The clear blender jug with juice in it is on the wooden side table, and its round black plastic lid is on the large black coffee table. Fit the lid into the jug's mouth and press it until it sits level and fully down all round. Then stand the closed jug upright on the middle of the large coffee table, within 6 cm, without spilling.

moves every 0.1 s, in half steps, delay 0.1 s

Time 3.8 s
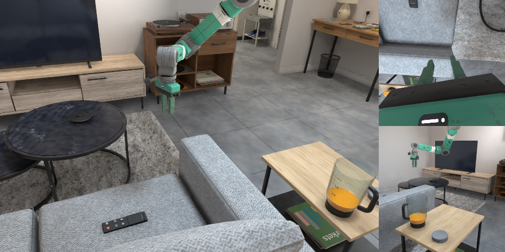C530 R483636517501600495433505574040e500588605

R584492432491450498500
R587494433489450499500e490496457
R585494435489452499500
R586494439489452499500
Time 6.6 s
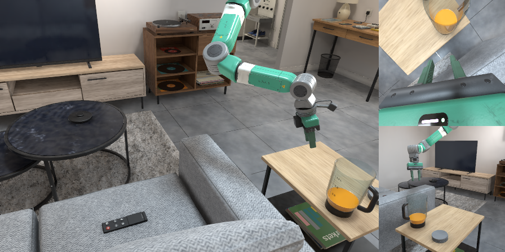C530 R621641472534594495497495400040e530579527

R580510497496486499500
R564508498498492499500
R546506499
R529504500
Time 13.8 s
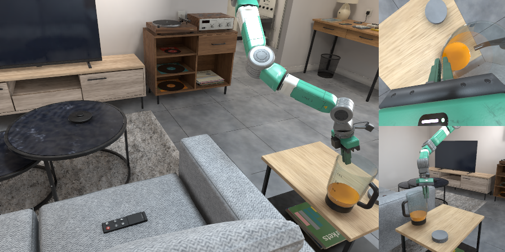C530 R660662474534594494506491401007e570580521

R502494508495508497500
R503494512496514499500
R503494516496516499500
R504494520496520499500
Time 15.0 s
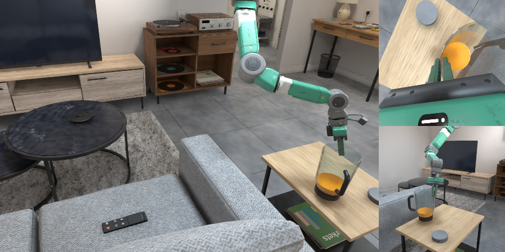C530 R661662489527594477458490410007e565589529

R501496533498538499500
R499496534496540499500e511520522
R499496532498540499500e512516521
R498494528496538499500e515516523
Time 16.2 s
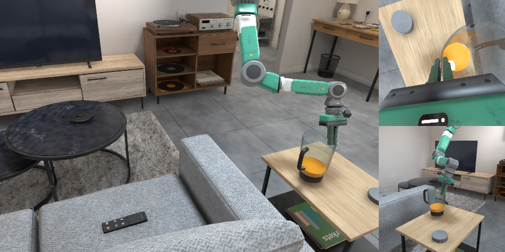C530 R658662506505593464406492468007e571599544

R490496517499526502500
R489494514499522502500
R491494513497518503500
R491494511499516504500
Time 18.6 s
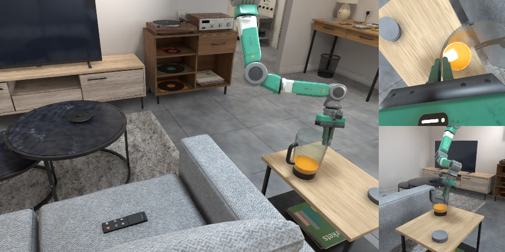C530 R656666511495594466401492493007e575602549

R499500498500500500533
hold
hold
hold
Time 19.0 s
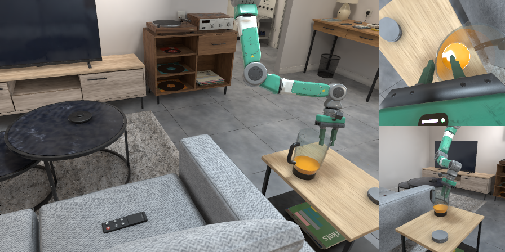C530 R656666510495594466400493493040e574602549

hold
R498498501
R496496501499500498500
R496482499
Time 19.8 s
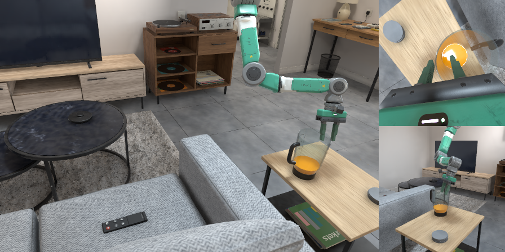C530 R655658510496594465400493493040e573602549

R502442499
R500456500
R500470500500500500500e500492485
R500486500
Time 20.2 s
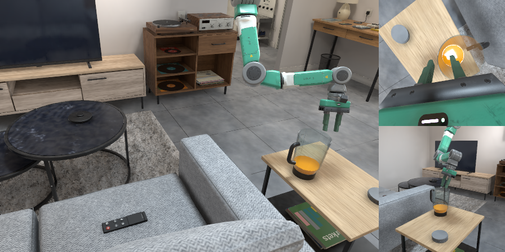C530 R655647511496594465400494493040e573601547

hold
R500500500
hold
hold
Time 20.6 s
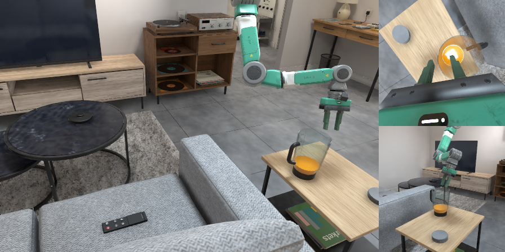C530 R655646510496594465400494493040e573601546

hold
hold
R499500502
R499500504
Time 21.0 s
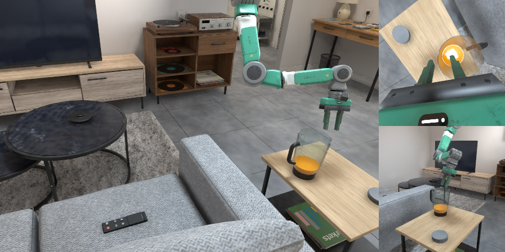C530 R655646510496594465400493493040e573601546

hold
hold
hold
B503500500
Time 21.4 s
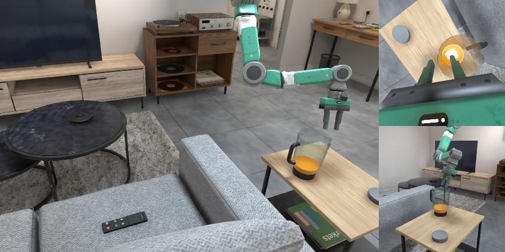C530 R655646511496594465400493493040e573601546

B510500500
B520500500
B531500500
B541500500
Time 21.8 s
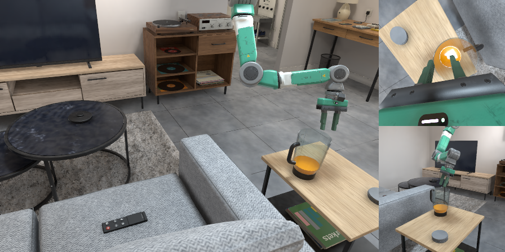C530 R650646509496594465400493493040e569601544

B549500500
B556500500
B561500500
B565500500
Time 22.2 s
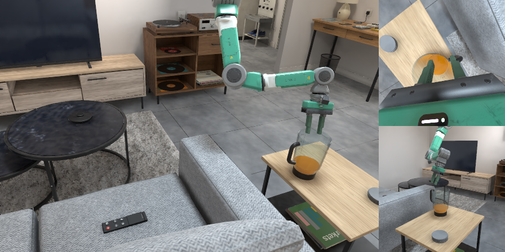C530 R630646499496594465400493493040e550601536

B567500500
B567499499
B568499499
B565500500
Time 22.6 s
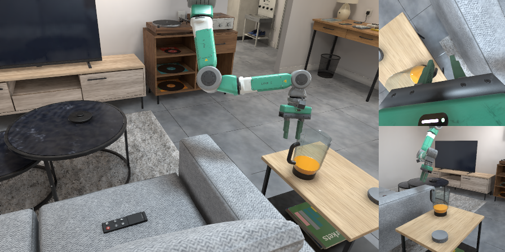C530 R602646488496594466400493493040e524601524

R502498499 B561501500
B555500500
B549499500
B540500500
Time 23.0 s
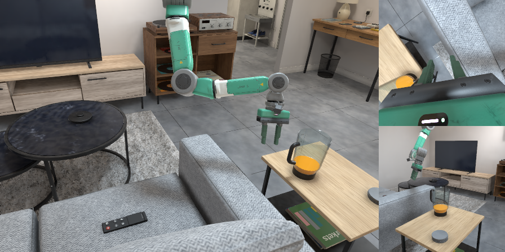C530 R579646477496594465400493493040e499601514

B531501500
B521500500
B510499500
hold
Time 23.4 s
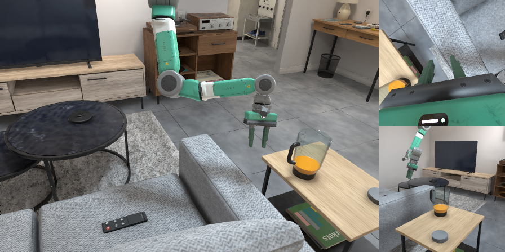C530 R568646472496594465400493493040e486601508

hold
hold
hold
R500500500500500500540
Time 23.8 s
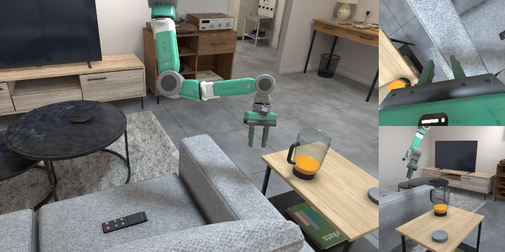C530 R568646472496594465400493493040e486601508

R493500498500500500540
R486500494500500500540
R472502489500500500540
R460502483500500500530
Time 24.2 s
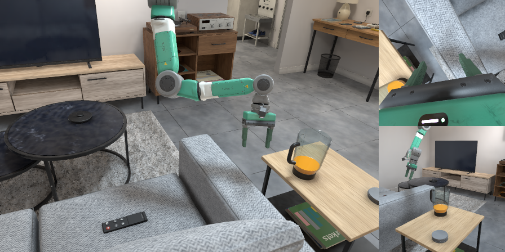C530 R566646472496594465400494493090e485601508

R441504476500502500500
R425504470500504500500
R406506465499506502500e439518534
R393506461499508502500e435516540
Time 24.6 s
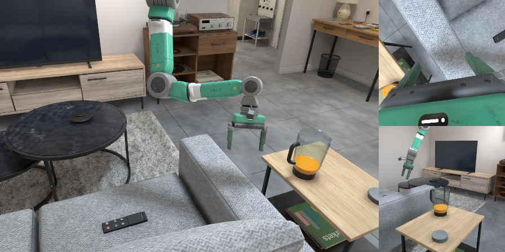C530 R554647467496594466400494494110e477604513

R381506456499512502500e434514544
R370508455499516502500e434512544
R366508456499522502500e433504536
R362506457497524503500e431498528
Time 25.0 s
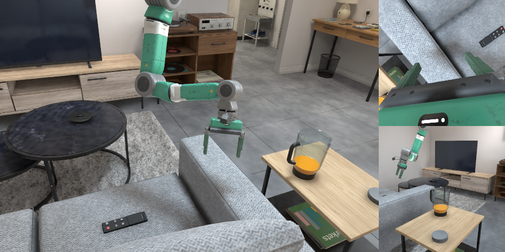C530 R531648458492593465400493503110e464607521

R362506461497526505500e432492524
R363508465499528504500e434490523
R359508468499530502500e436486523
R356506471497530503500e438486524
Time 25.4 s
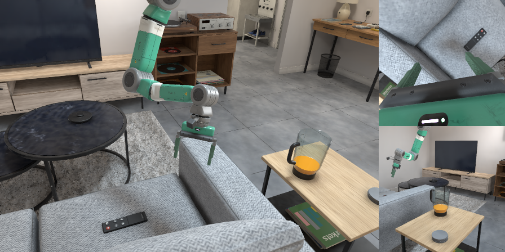C530 R504649450485593466403492521110e450606527

R358506477497530505500e441486528
R361506482497528505500e448486528
R361506488499528502500e451484531
R357506494499528502500e452484535
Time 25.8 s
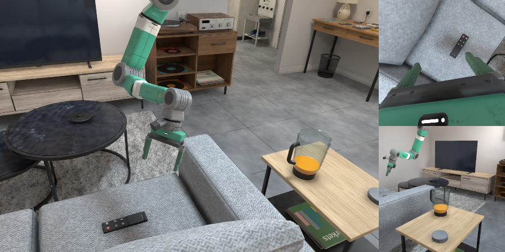C530 R472651445475592468410490542110e436603534

R355506503497530503500e455484540
R360506512497528503500e459484543
R362506521497528503500e462484547
R363506530497528505500e465484550
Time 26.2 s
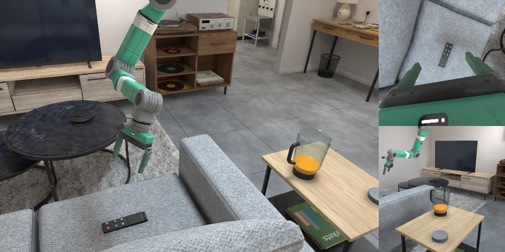C530 R448652447469591472419490557110e429600540

R364508540497528505500e470484553
R366508548497528503500e473484556
R367506558499530502500e476484559
R372504562499530502500e480484560
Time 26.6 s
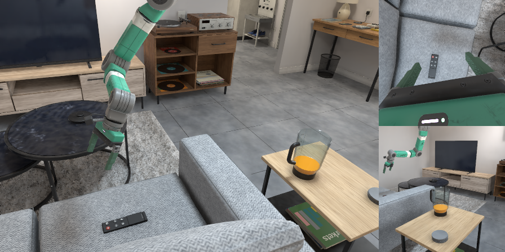C530 R421654454462589477431489572110e422597550

R377506569497528503500e484482561
R380506575497528503500e489482562
R385506584497528503500e493484562
R390506588499528502500e497484561
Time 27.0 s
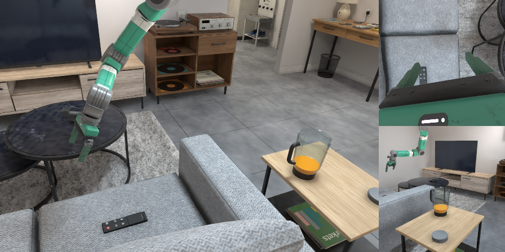C530 R396655468457588483447490584110e419594563

R395508595499528502500e500484563
R396506599499530504500e503484560
R402506606497530505500e507486560
R407504609497528503500e511486559
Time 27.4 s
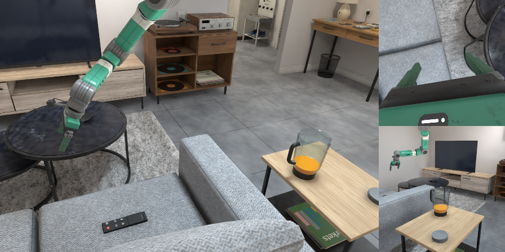C530 R375656487452587491465490593110e419591575

R417506616497528503500e515486560
R425506616497528503500e519486557
R434506623499528502500e523486556
R440504628499528502500e526486555
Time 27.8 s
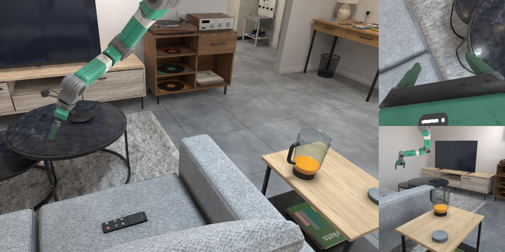C530 R358657513450586500486492599110e423587589

R448504634499530502500e531486556
R452506637499530504500e533488555
R459506637497528505500e534488551
R465506637497528503500e535488548
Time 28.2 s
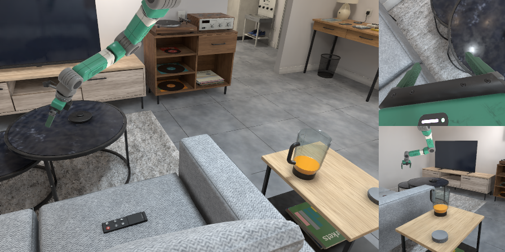C530 R349658536449585508503493600110e427585597

R468506641497528503500e536486544
R472506639499528502500e534488538
R476504640499528502500e531488535
R479504642499530502500e530490533
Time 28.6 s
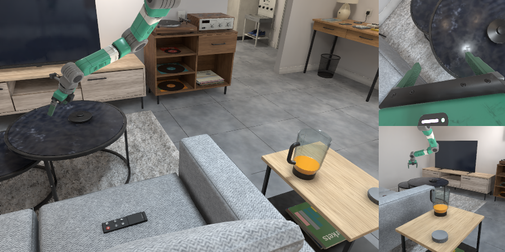C530 R343659563449585516522495597110e434582606

R483504642497530503500e527490530
R487504639497528503500e524488526
R489504641499526502500e521486523
R490506643499526502500e516486520
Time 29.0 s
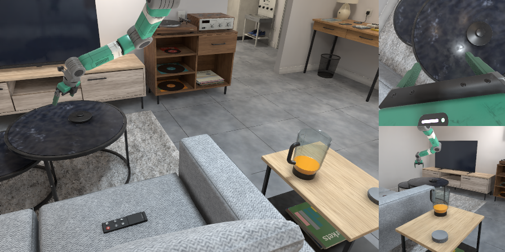C530 R339660591452584523541498591110e439580612

R492504642499522502500e512484519
R495504639499518502500e508482519
R498504634499514502500e503480518
R497504624500512500500
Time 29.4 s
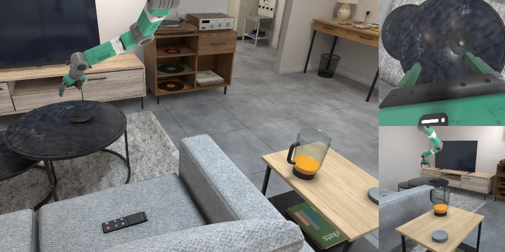C530 R337662619454584529553500584110e442577616

R498502609500508500500
R498502592
R501502575500502500500
R500502556
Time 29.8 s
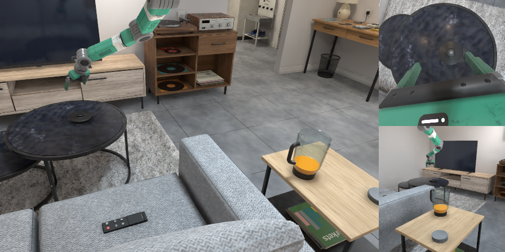C530 R337662641456584531558500582110e440573618

R500500537
R501500525e493492504
Re495494504
R499500504
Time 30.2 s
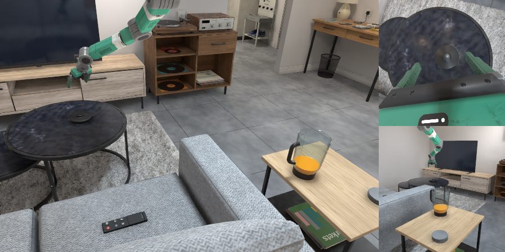C530 R337662647456584531558500582110e439572619

hold
hold
hold
R500502500
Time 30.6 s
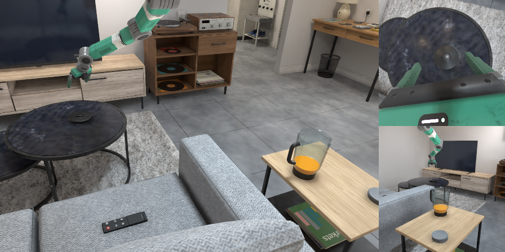C530 R337662647456584531558500582110e439572619

R500510500e500510500
R500524500e500524500
R500538500e501538502
R500548500e500548500
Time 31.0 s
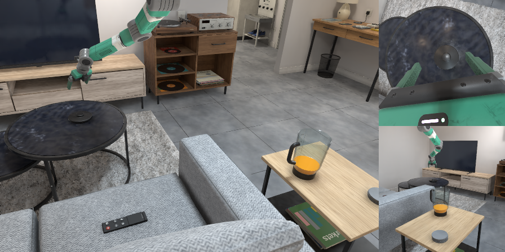C530 R337666647456584531558500582110e438574618

R500556500e499552496
R500558500e496552495
R500556500e496552495
R500548500e500548500
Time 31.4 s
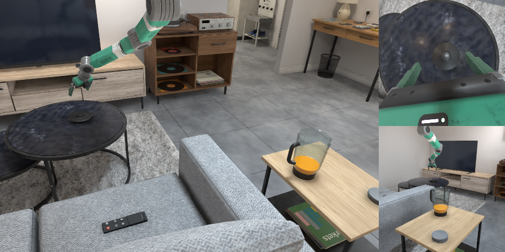C530 R337677647456584531558500582110e438584618

R500548500e500548500
R500546500e500548500
R500544500e500546500
R500542500e500544500
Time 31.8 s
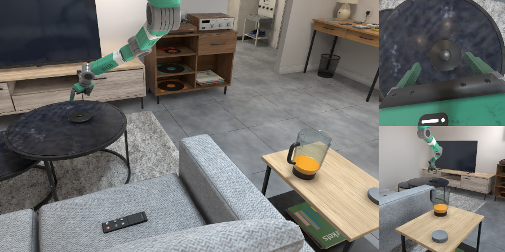C530 R337686647456584531558500582110e438594618

R500542500e501542502
R499546498e500544500
R500544500e501544502
R500546500e500548500
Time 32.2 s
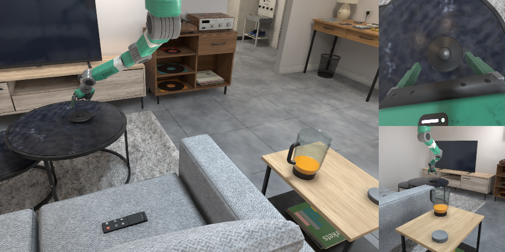C530 R337695647456584531558500582110e438602618

R500544500e502546499
R500544500e500544500
R500540500e501542504
R500532500e504538507
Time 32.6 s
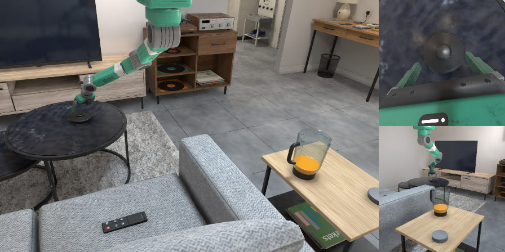C530 R337705647456584531558500582110e438613618

R500518500e504524507
hold
hold
hold
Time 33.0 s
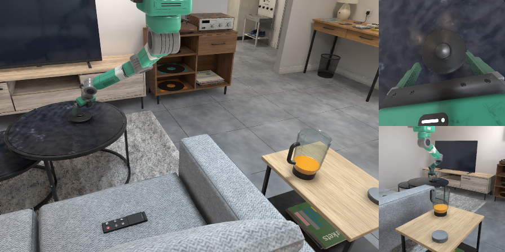C530 R337707647456584531558500582110e439616619

hold
hold
R500500500
hold
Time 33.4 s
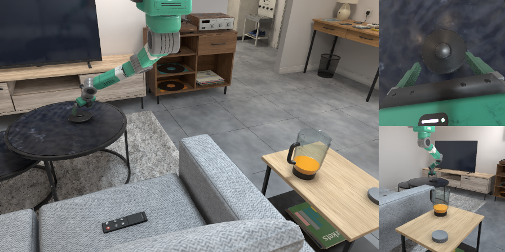C530 R337707647456584531558500582110e439616619

R500498500e506508507
Re510516512
Re513522515
Re511520516
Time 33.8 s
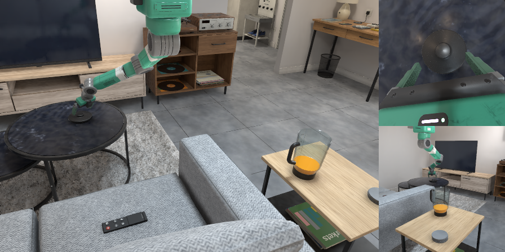C530 R337707647456584531558500582110e440618620

R498502501e510518514
R501502502e507514510
Re504508505
hold
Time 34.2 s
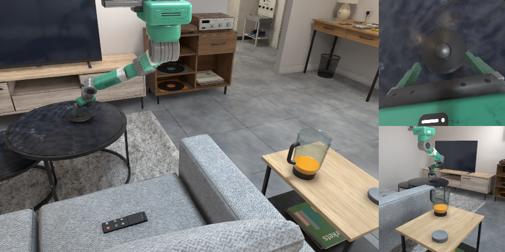C530 R337707647456584531558500582110e441621623

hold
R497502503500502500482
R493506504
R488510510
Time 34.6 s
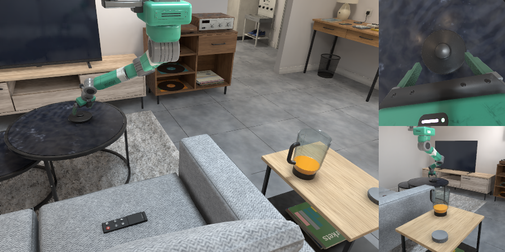C530 R336707647456584532559500581092e441622622

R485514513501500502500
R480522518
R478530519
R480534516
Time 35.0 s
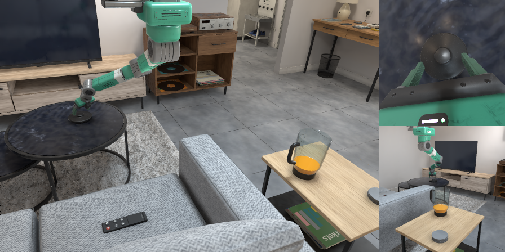C530 R333710650455584532559500581092e437622620

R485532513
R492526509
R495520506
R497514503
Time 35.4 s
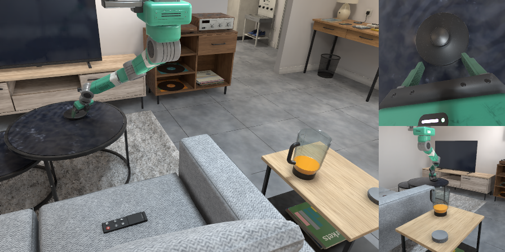C530 R331716652455584532558500581092e430624614

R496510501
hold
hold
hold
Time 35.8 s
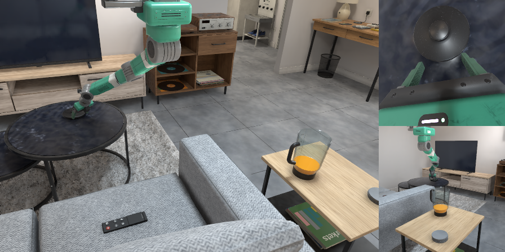C530 R330718653455584532559500581092e428625612

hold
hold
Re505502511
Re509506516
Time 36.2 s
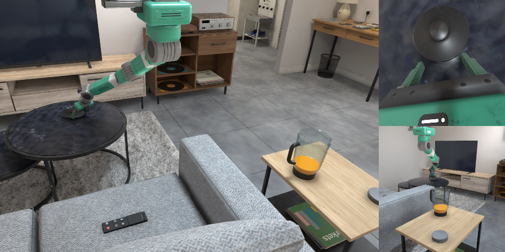C530 R330718653455584532559500581092e428625612

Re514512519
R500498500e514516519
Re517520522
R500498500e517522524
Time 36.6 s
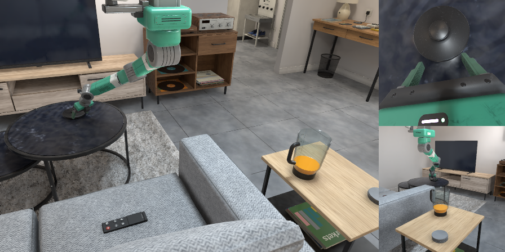C530 R330718653455584532559500581092e430627615

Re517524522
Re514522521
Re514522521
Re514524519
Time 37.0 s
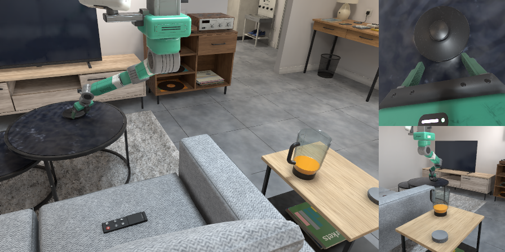C530 R330718653455584532559500581092e434633621

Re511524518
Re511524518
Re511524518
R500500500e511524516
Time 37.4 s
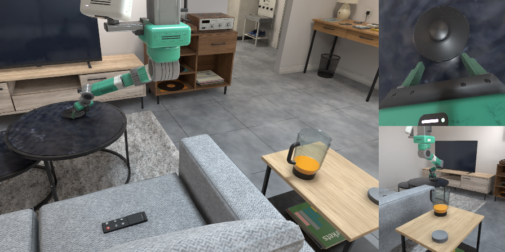C530 R330718652455584532558500581092e436636623

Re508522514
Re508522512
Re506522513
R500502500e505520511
